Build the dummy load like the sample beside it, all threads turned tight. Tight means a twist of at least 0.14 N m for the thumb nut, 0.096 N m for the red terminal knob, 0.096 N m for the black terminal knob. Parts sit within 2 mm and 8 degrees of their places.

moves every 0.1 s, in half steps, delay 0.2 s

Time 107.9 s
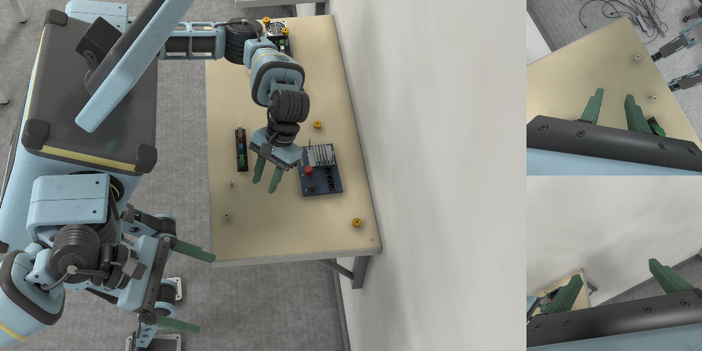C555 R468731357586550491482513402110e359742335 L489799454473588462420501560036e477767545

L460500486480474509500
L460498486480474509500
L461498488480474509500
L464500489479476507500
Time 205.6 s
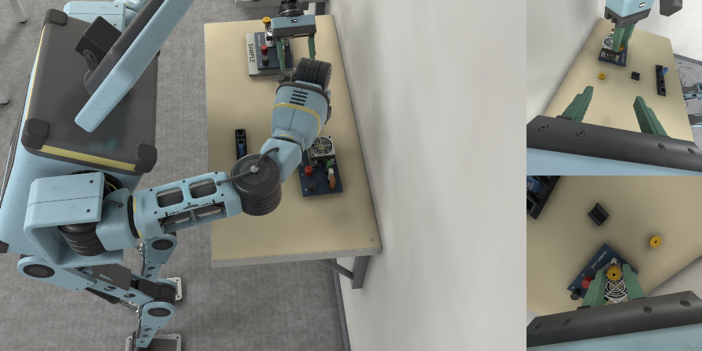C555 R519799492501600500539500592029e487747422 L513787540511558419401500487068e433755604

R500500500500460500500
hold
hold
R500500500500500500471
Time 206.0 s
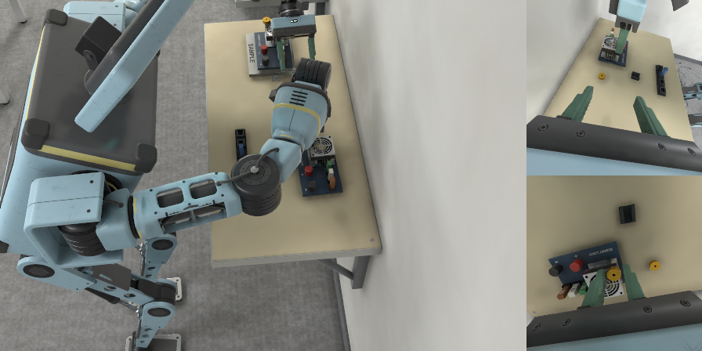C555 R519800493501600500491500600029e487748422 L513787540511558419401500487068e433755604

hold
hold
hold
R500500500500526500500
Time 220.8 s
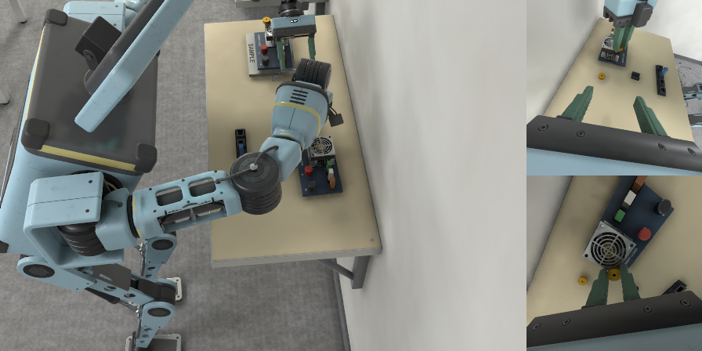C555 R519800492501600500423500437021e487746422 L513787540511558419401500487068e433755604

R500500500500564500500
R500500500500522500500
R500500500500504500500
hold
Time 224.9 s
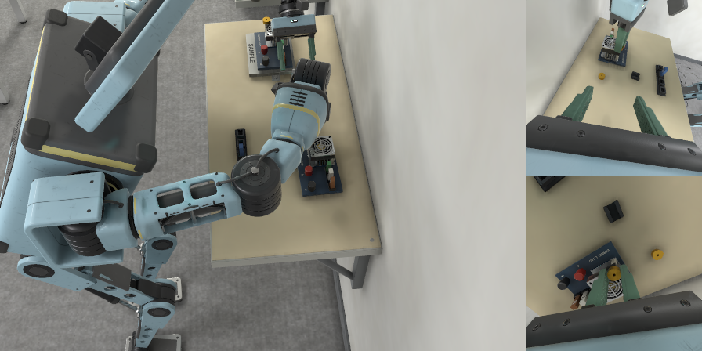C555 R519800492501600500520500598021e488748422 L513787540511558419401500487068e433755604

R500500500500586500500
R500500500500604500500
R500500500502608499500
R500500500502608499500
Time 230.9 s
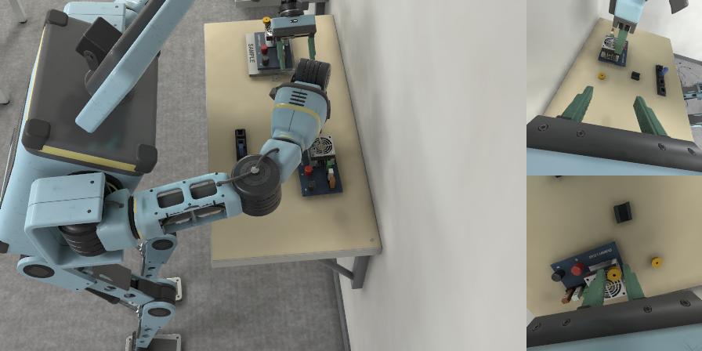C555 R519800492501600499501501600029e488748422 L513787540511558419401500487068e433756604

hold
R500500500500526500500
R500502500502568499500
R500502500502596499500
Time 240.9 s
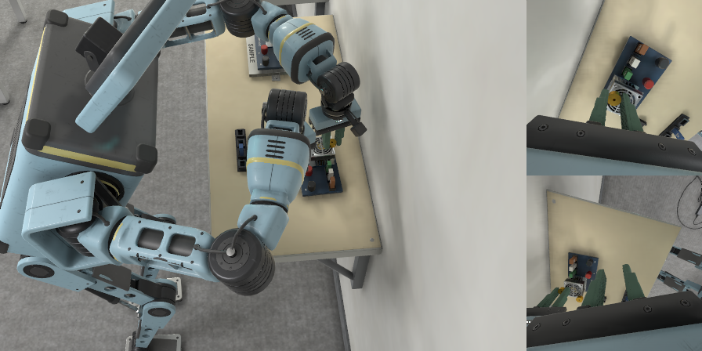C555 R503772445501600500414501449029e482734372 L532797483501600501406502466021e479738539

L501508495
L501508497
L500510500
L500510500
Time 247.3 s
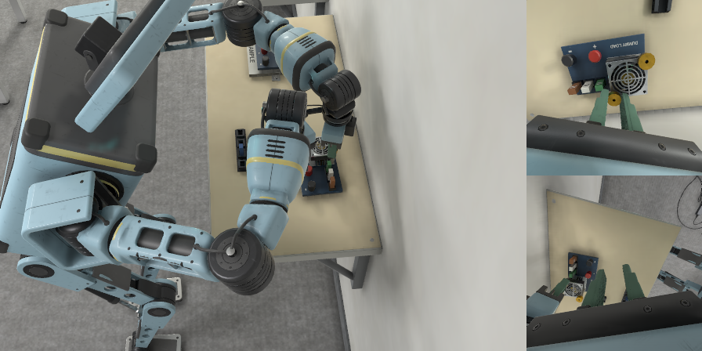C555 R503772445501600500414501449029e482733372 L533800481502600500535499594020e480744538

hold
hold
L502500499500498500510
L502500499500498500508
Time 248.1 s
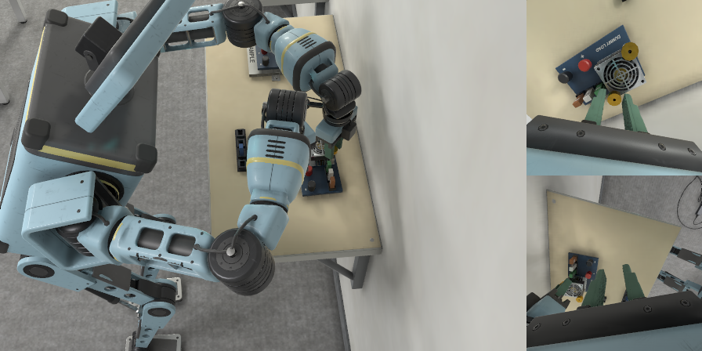C555 R503772445501600500414501449029e482733372 L533800481501600500559499581028e480744537

L500500500500416500500
L500498500500400500500
L500500500500398500500
L500500500500398500500e499488498
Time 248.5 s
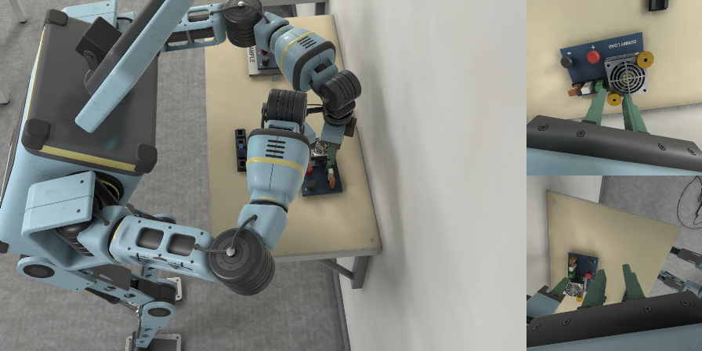C555 R503772445501600500414501449029e482733372 L533800481501600500520500598028e480744537

L500500500500398500500
L500500500500396500500
L500502500500396500500
L500500500500396500500
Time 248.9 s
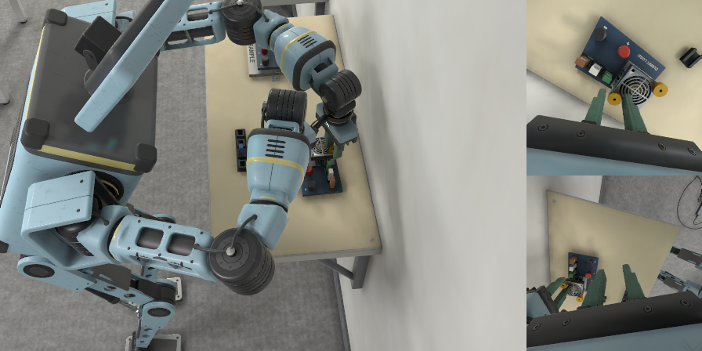C555 R503772445501600500414501449029e482733372 L533800481501600500446501584028e479742537

L499500498500398500500
L499500498500398500500
L500498500500404500500
L501500502500440500500
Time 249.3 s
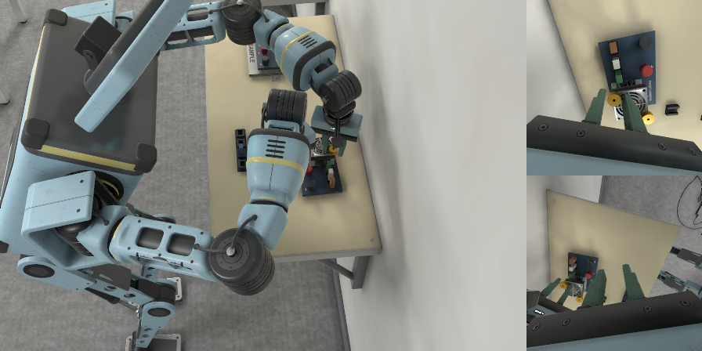C555 R503772445501600500414501449029e482733372 L533800481501600500402501521028e479742537

hold
L500500500
L500500500500500500472
hold
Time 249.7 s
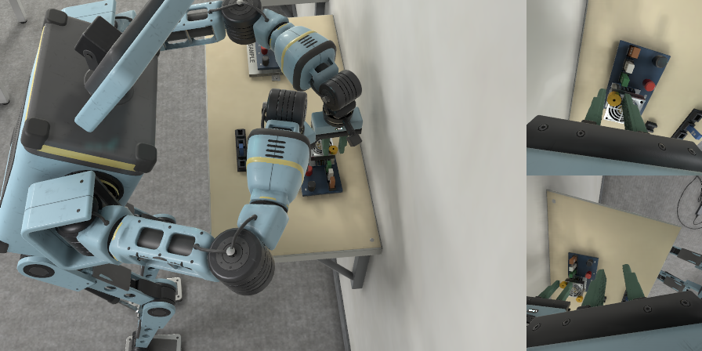C555 R503772445501600500414501449029e482733372 L533800481501600500401501484028e479741537

hold
hold
L500500500500508500500
L500500500500544500500
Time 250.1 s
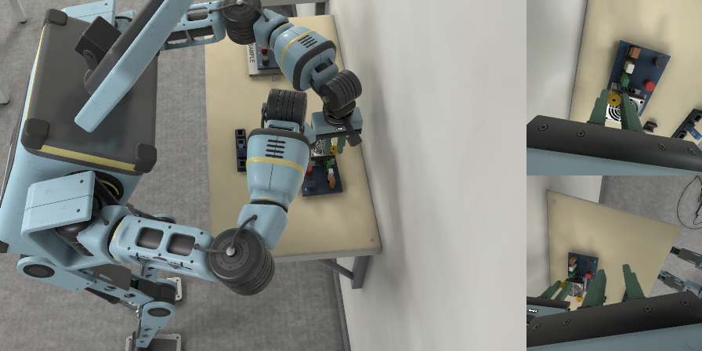C555 R503772445501600500414501449029e482733372 L533800481501600500401501484020e479741537

L500500500500582500500
L500500500500598500500
L500500500500602500500e498500504
L500500500500604500500
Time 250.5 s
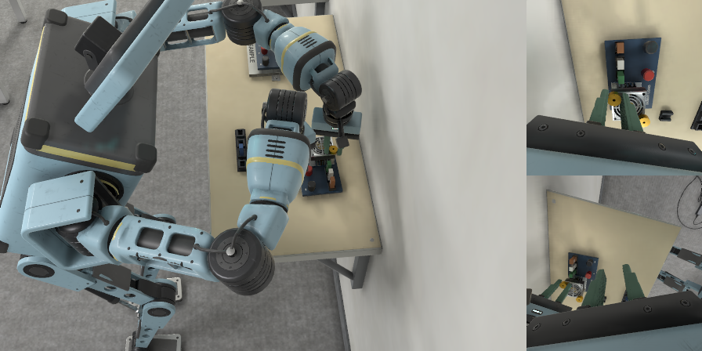C555 R503772445501600500414501449029e482733372 L533800481501600500403501526020e479742537

L500500500500604500500
L500500500500602500500
L500500500500602500500
L500500500500604500500
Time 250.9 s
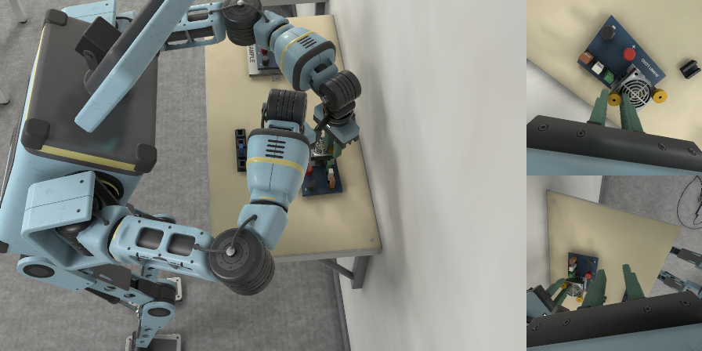C555 R503772445501600500414501449029e482733372 L533800481501600500450500587020e479743537

L500500500500604500500
L502500499500604500500
L502500499500596500500
L502500499500560500500
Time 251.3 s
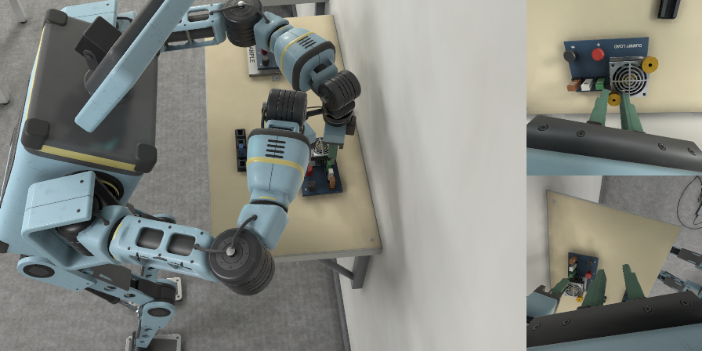C555 R503772445501600500414501449029e482733372 L533800481502600500526499597020e480744538

hold
hold
hold
L500500500500500500510
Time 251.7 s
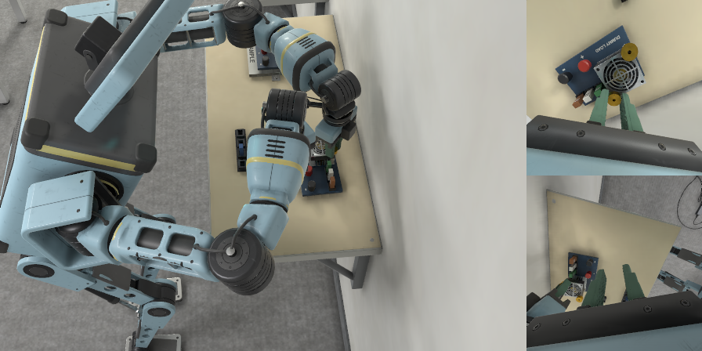C555 R503772445501600500414501449029e482733372 L533800481502600500559499581020e480745538

L502500499500500500508
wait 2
L500500500
hold
L500500500500476500500e498492501
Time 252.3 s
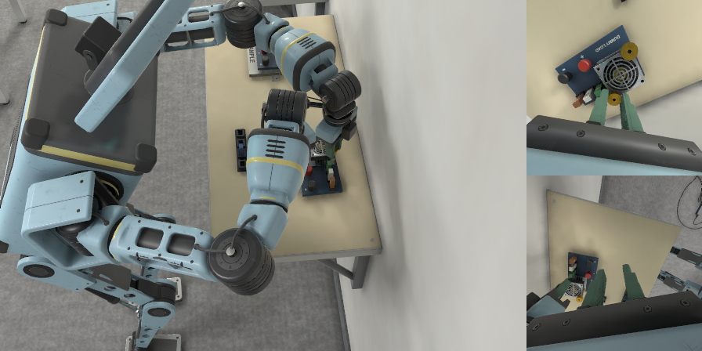C555 R503772445501600500414501449029e482733372 L533800481502600500559499581028e480745537

L500500500500434500500
L499500498500406500500
L500500500500398500500
L500500500499398498500
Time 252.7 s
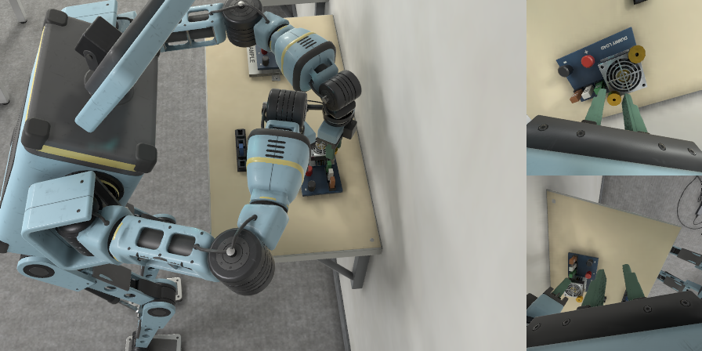C555 R503772445501600500414501449029e482733372 L533800481501600500539499592028e480744537

L500500500499398498500
L498500501500396500500
L500500500500396500500
L500500500500396500500e499490498
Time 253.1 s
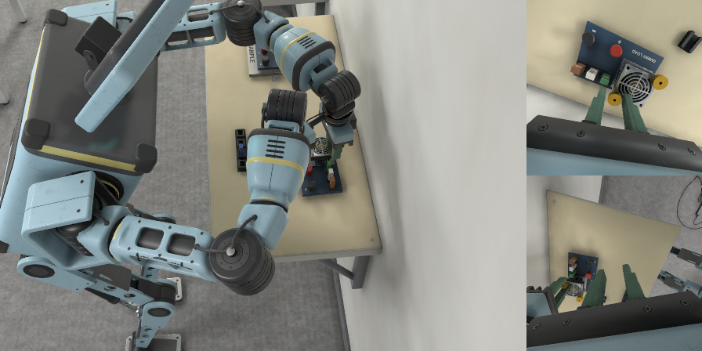C555 R503772445501600500414501449029e482733372 L533800481502600500463501593028e480743537

L500500500500396500500
L500500500500398500500
L500500500500398500500
L500500500500420500500
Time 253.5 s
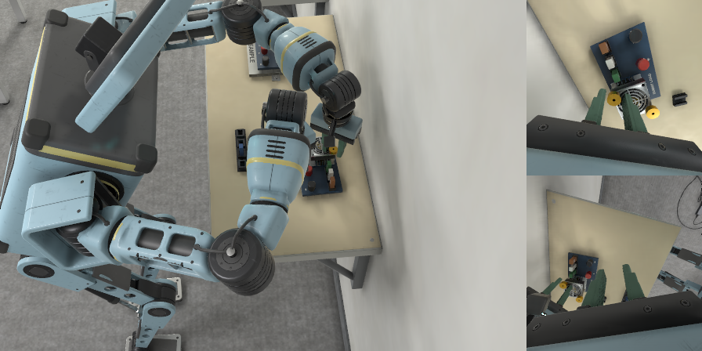C555 R503772445501600500414501449029e482733372 L533800481501600501408501539028e479742537

L500500500499462498500
L500500500
L500500500500500500500
L500500500500500500472
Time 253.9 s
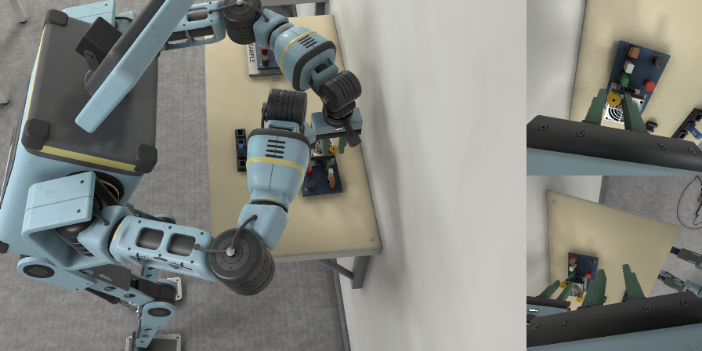C555 R503772445501600500414501449029e482733372 L533800481502600500401502484028e479741537

hold
hold
hold
L500500500501524502500
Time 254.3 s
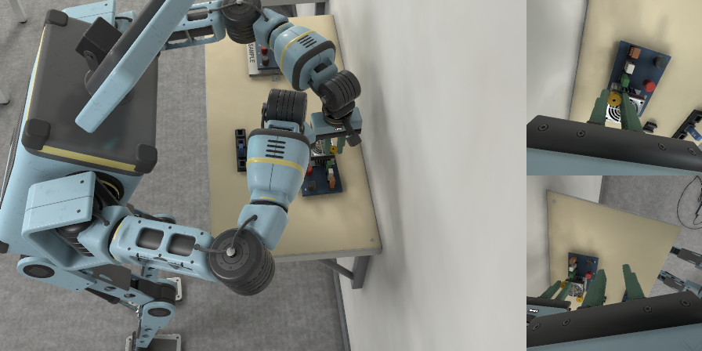C555 R503772445501600500414501449029e482733372 L533800481502600500401502484020e479741537

L500500500501566502500
L500500500500594500500
L500500500500602500500
L500500500500602500500e500498500
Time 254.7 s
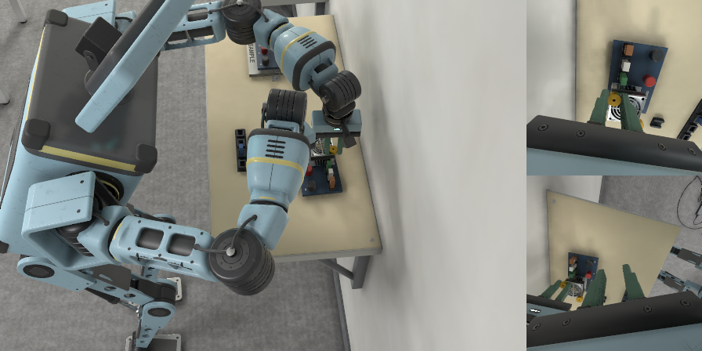C555 R503772445501600500414501449029e482733372 L533800481502600501400501507020e479742537

L500500500500602500500
L500500500500604500500
L502500499500604500500
L502500499500604500500
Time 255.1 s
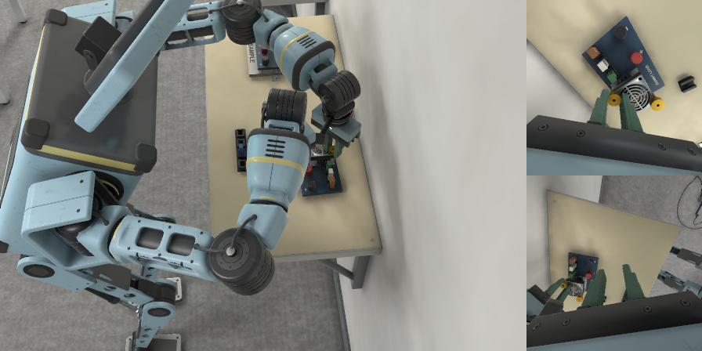C555 R503772445501600500414501449029e482733372 L533800481502600500434501575020e479742537

L502500499500604500500
L500500500500602500500
L500500500500602500500
L502500499500580500500
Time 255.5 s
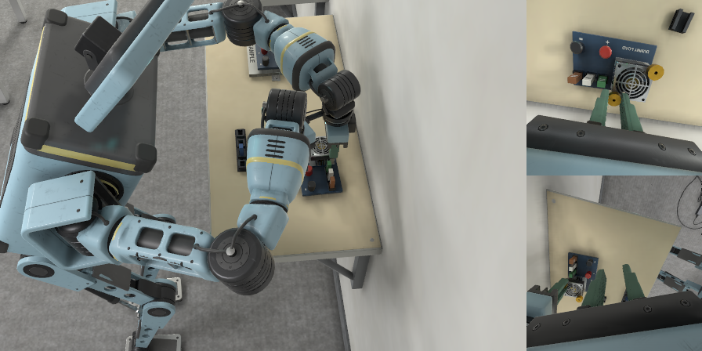C555 R503772445501600500414501449029e482733372 L533800481502600500507500600020e480744538

L502500499500538500500
L502500499500510500500
hold
hold
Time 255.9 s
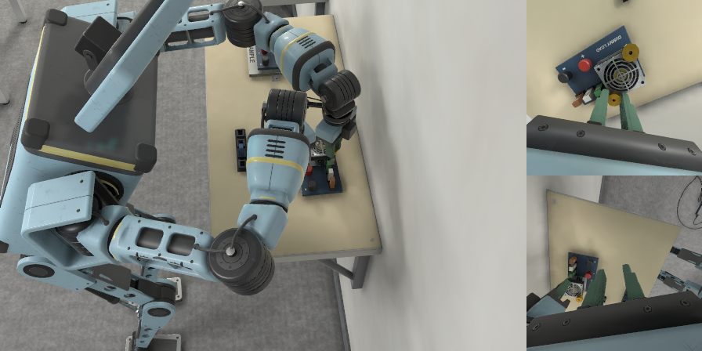C555 R503772445501600500414501449029e482733372 L533800481502600500558499581020e480745538

L499500498500500500510
L499500498500498500509
hold
L500500500500500500500
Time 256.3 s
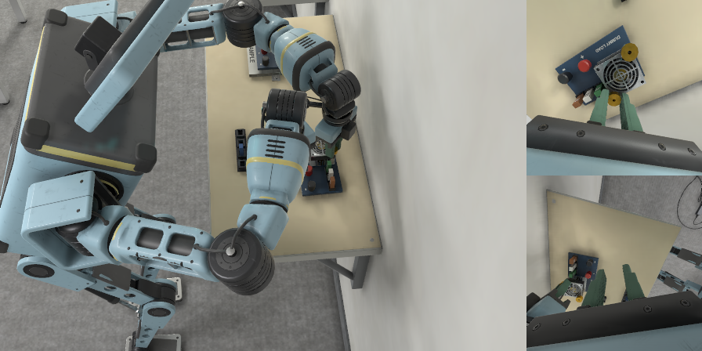C555 R503772445501600500414501449029e482733372 L533800481502600500559499581022e480745538

L500500500500478500500
L500500500500434500500
L500500500500406500500
L500500500500398500500e499488498
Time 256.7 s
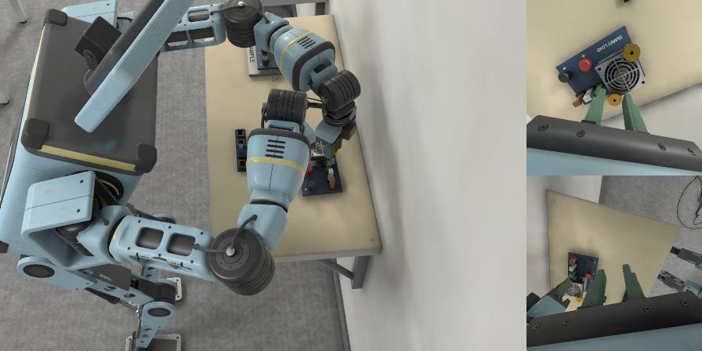C555 R503772445501600500414501449029e482733372 L533800481502600500553499585029e480744538

L500500500500398500500
L501500502500398500500
L500500500500396500500
L500500500500396500500
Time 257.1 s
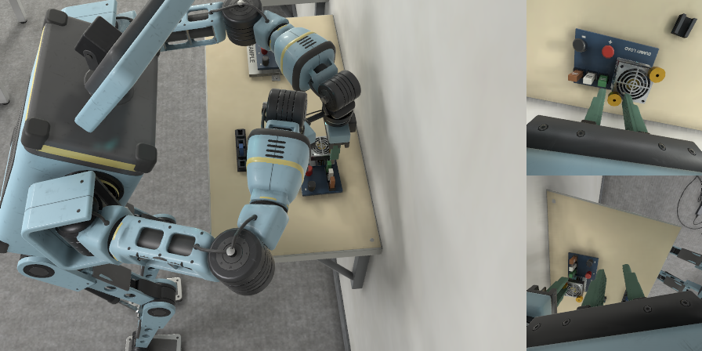C555 R503772445501600500414501449029e482733372 L533800481502600500482500598029e480743537

L500500500500398500500
L500500500500398500500
L500500500499396498500
L500500500499396498500
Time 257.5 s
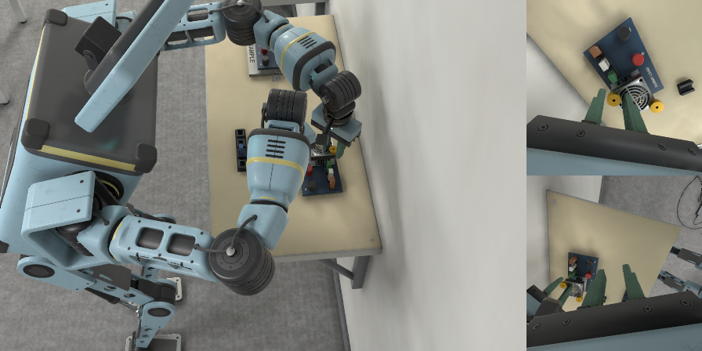C555 R503772445501600500414501449029e482733372 L533800481501600501418501557029e479742537

L500500500500420500500
L500500500500462500500
hold
hold
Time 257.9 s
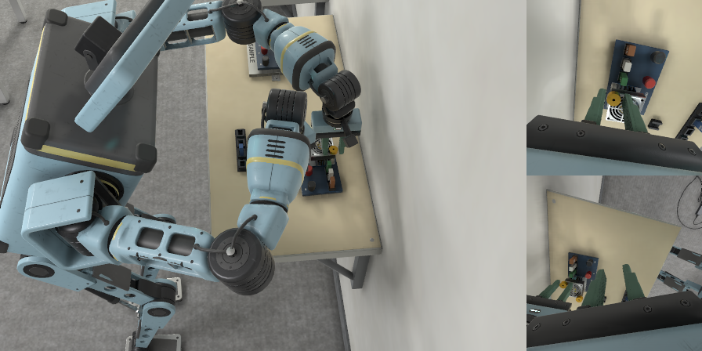C555 R503772445501600500414501449029e482733372 L533800481502600500401502488029e479742537

L500500500500500500471
hold
hold
hold
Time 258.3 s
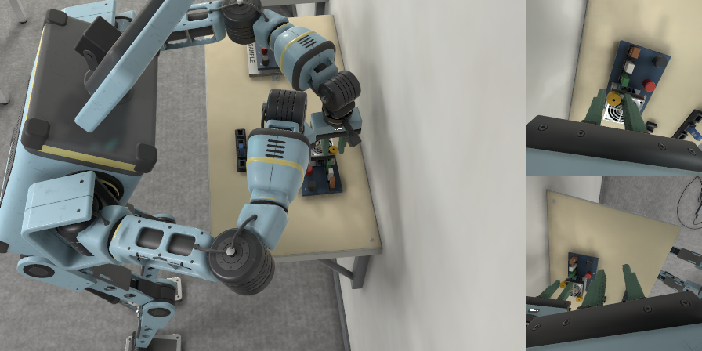C555 R503772445501600500414501449029e482733372 L533800481502600500401502484022e479742537

L500500500500524500500
L500500500500566500500e500498500
L500500500501594502500
L500500500501602502500
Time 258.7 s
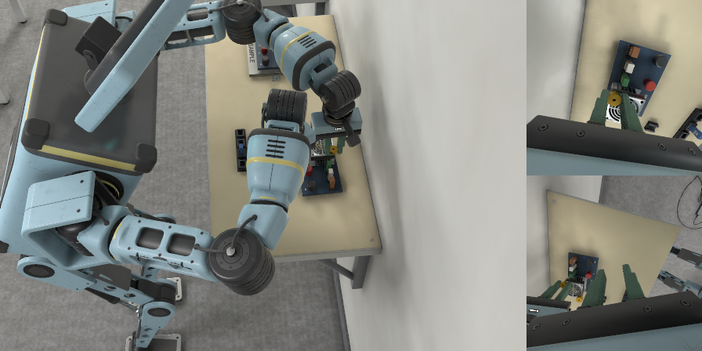C555 R503772445501600500414501449029e482733372 L533800481502600500400502491020e479742537

L500500500500604500500
L500500500500604500500
L500500500500602500500
L500500500500602500500
